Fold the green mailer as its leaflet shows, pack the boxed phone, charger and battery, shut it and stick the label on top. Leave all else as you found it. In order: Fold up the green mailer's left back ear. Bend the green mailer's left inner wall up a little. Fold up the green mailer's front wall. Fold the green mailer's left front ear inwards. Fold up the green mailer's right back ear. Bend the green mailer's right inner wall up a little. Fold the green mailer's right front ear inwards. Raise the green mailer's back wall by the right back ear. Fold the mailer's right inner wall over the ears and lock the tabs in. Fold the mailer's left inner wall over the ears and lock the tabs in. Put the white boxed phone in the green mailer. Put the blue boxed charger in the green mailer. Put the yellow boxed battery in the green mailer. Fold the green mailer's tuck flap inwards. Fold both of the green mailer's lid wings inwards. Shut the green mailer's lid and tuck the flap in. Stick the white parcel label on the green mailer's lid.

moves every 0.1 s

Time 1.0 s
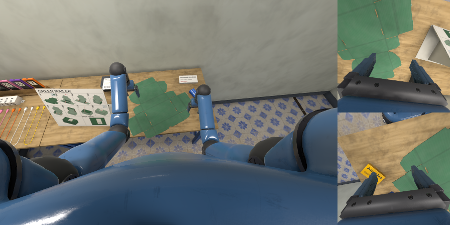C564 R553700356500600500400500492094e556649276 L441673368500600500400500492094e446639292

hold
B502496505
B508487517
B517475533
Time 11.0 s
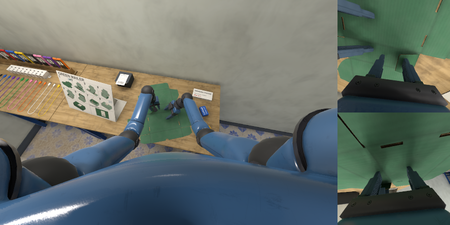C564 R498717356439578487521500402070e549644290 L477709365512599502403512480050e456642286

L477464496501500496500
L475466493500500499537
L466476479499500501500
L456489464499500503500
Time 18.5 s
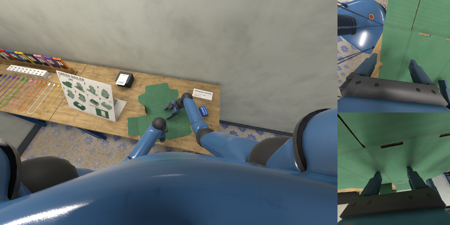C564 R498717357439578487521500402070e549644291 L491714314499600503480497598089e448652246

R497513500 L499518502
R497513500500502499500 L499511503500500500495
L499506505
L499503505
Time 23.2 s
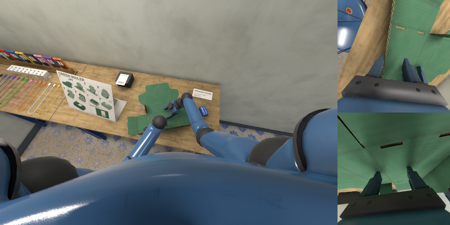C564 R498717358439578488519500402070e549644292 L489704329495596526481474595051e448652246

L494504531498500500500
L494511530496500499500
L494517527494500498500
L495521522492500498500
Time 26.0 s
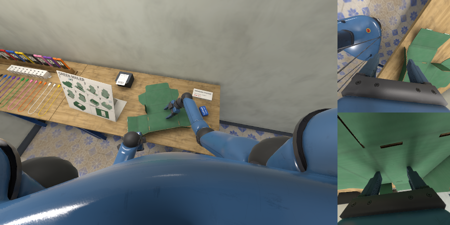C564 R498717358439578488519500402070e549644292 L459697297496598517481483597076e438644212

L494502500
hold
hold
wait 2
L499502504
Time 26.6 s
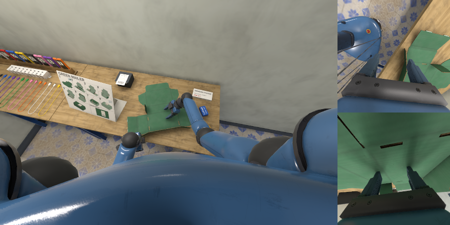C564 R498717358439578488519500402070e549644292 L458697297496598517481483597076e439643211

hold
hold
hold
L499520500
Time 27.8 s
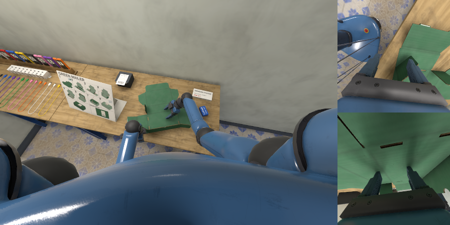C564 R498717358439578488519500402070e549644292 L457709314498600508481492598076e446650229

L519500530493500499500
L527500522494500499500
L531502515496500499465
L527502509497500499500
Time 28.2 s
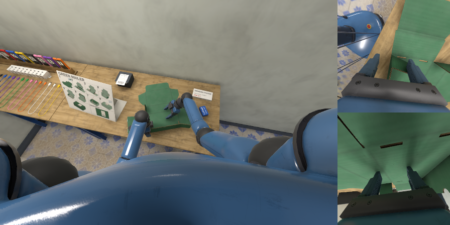C564 R498717358439578488519500402070e549644292 L469709322499600500481499598076e448652244

L521501506499501499460
L515501503500501499460
L510501502500500499460
L505501502500500500460
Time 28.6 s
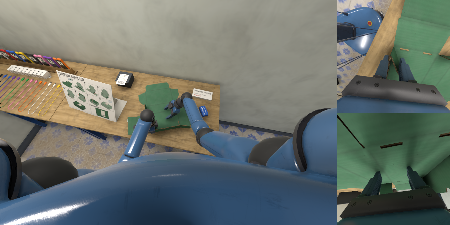C564 R498717358439578488519500402070e549644292 L475709322500600500482500598024e449652247

L502501502499500500490
L500501502499500500492
L500501502500500500495
L500501502500500500495
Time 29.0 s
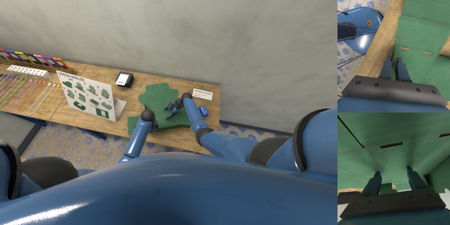C564 R498717358439578488519500402070e549644292 L476709322499600500481499598021e449652247

L499501502499501499483
hold
hold
L499501502500500500500
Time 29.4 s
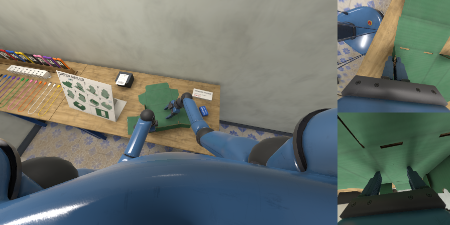C564 R498717358439578488519500402070e549644292 L475709322500600500481500598010e449652247

hold
hold
L499501502499501500520
hold
hold
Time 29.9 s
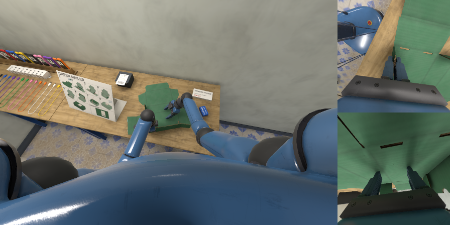C564 R498717358439578488519500402070e549644292 L475709322500600500481500598015e449652248

hold
hold
hold
L499500502
L499495502
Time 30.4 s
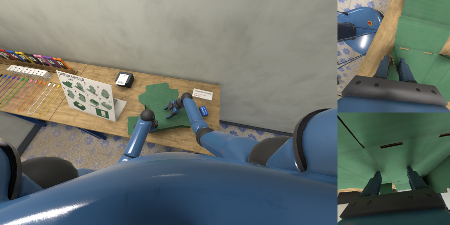C564 R498717358439578488519500402070e549644292 L475709322500600500482500598030e449652248

R499512498 L497488503
R503506499 L495478504
R510497501499502498520 L495470506500500499540
R517485506496514494500 L502478515501500496540
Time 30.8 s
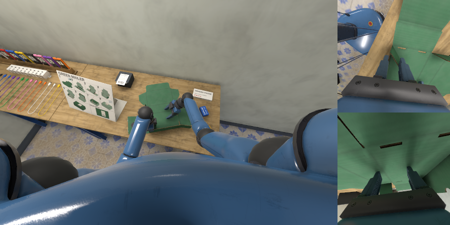C564 R501717357440579488518499402070e551644289 L474699323501600500482500598030e450651247

R521474512493527489500 L510491523501500492540
R521478513490534486500 L515502525502500489540
R520486514489537485500 L518510524503500487500
R518492514489538485500 L518516522503500485500
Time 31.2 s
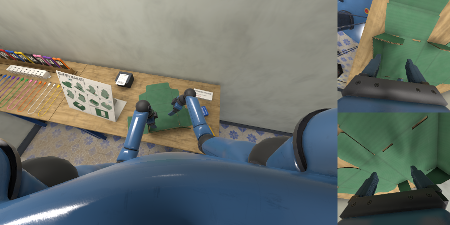C564 R509708363454589503469487406090e551647283 L480699333516599503482500598070e451651255

R518495515489538485500 L517518521503500485500
R519497516489538485500 L517521519503500486500
R520499516489538486500 L516523516503500488500
R522503517489538486500 L512521509502500491500
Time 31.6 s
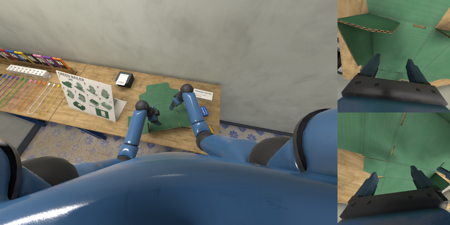C564 R518706369479597507420486442090e549645287 L488708341536593506482500598072e452651259

R522507517489536486500 L507516504501500494500
R518514514492526489500 L503509502
R513518511496515494500
R507513505498507497500
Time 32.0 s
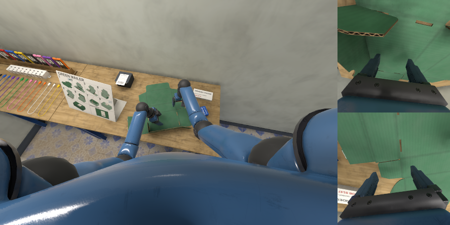C564 R526712376496600500402496480090e546639299 L489713343541591507482500598072e452650260

R502504501
hold
hold
hold
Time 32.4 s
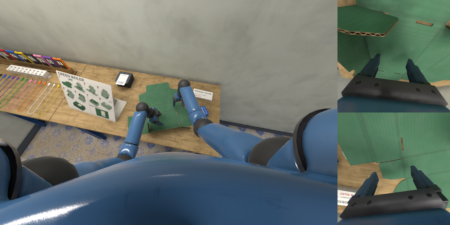C564 R526713376497600499402497481090e546639300 L489713343541591507482500598072e452650260

hold
L501500499
L501500498
hold
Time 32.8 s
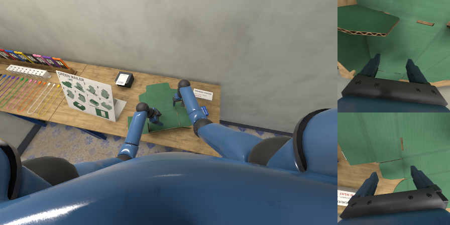C564 R526713376497600499402497481090e546639300 L490713342541591507482500598072e452650260

L500499499
hold
hold
R502510500500501500500 L505509501
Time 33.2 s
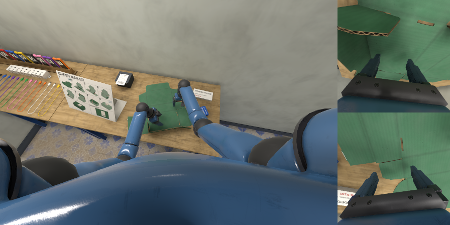C564 R526713376497600499402497481090e546639300 L490712342541591507482500598072e452650259

R503518500 L510517502
R502516500 L510516502
R500510500500500500495 L507513501
R498505500 L503508500
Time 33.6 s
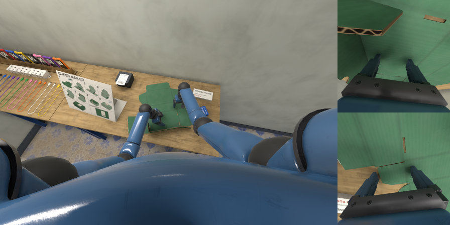C564 R527720376497600499402497482090e546638302 L493718343541591507482500598072e453650262

R497502500
R499504501
R500507501500500499495 L502508499
R500509501
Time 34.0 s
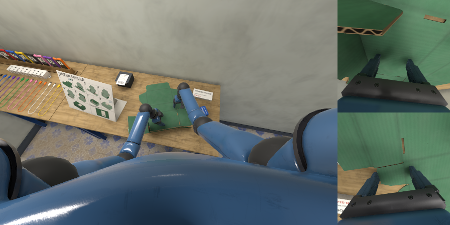C564 R527720377497600499402497482084e546637303 L493718344541591508482500598072e453650264

R499511501500500498500
R500512501501500497500
R500512501501500496495
R500511501501500495500
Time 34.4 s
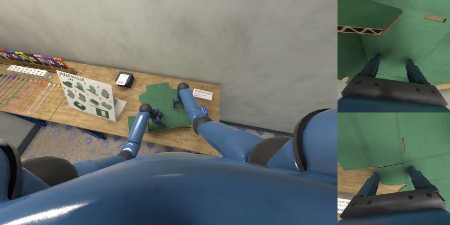C564 R526720377498600500402498482083e545637304 L493718345541591508482500598072e453650264

R500510501501500492500
R499508501502500487500
R499506501503500483500
R498505501503500481500
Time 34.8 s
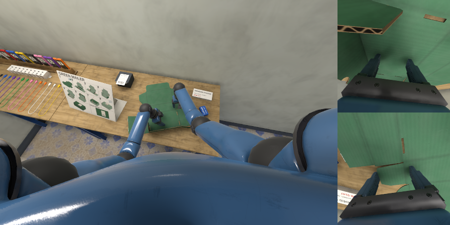C564 R526718377512599502402512482083e542637304 L493718345541591508482500598072e453650264

R497505500503501481500
R497505500503501482500
R496505500503501483505
R496505500503501483500
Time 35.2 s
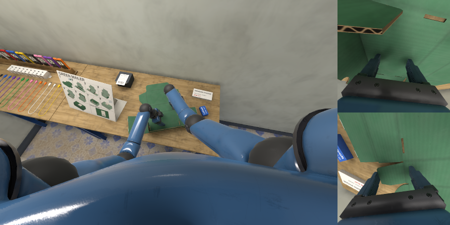C564 R525715377537593507409538483081e534634306 L493718345541591508482500598072e453650264

R495505500503501484505
R496507500502501490500
R498509501500501497505
hold
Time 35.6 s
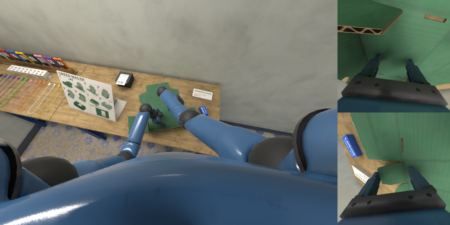C564 R524713377552585509416552485079e528629309 L493718345541591508482500598072e453650264

R500511501500500501505
hold
hold
L502508500500500499500
hold
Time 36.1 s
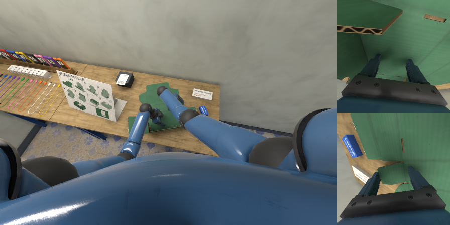C564 R524713377551585509416552485078e528629309 L493718345541591508483500598072e453650264

hold
R500508501500500501510
R501505501
R502501501500500502500
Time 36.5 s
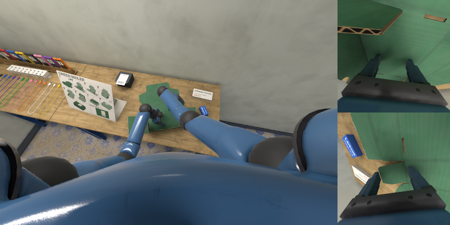C564 R525713376551586509416552485084e529630308 L493718344541591507483500598072e453650263

R503497501499500505493
R508501502498500515500
R517504505496500524468 L501508500
R517508503493500533500
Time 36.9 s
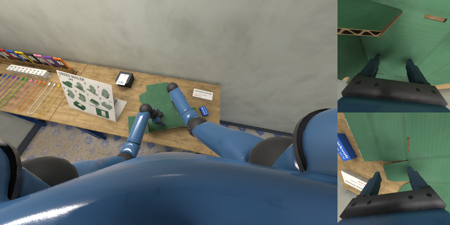C564 R530713377526597504405526483066e539637302 L494718344542591507483500598072e453650263

R511508503492500540500
R502508502493500543500
R495506501493500540494
R489499500496501525500
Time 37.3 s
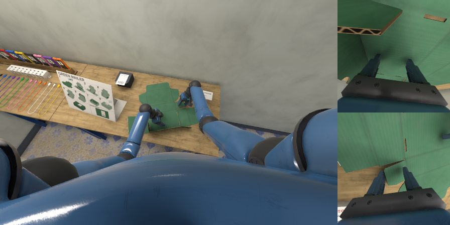C564 R530716377467594494407467483050e553638304 L493718344541591507483500598072e453650263

R486492500499501508500
R483487497500500497500
R479482496501500492500
R474483496501500493500
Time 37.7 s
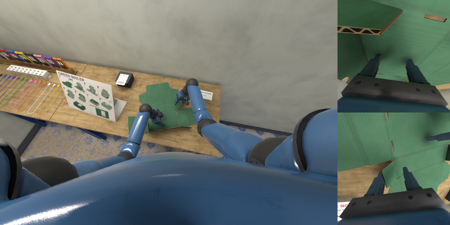C564 R522708376472596495406471483051e551639301 L493718344541591507483500598072e453650263

R471485496500500496500
R472491496500500498500
R474498497500500499500
R476505497500500499500
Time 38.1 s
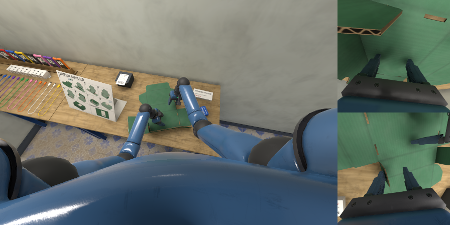C564 R510705373475597496405475483051e546640300 L493718344541591507483500598072e453650263

R477510497500500497500
R479515497501500494500
R483518498501500492500
R488519499501500492500
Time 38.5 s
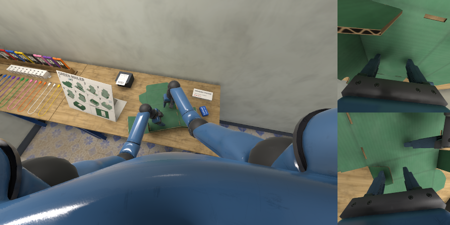C564 R502712372485599497403484482050e540638301 L493718344541591507483500598072e453650263

R492518500501500493500
R496515501501500495500
R498512501501500496500
R500507501
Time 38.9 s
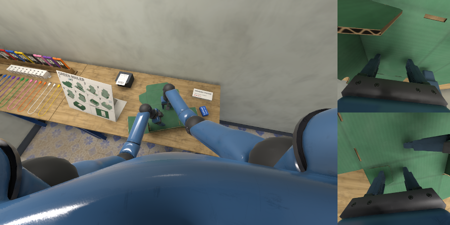C564 R500717372493600499402493482051e536635303 L493718344541591507483500598072e453650263

hold
hold
R502493501499500502500
R506482502499500504500
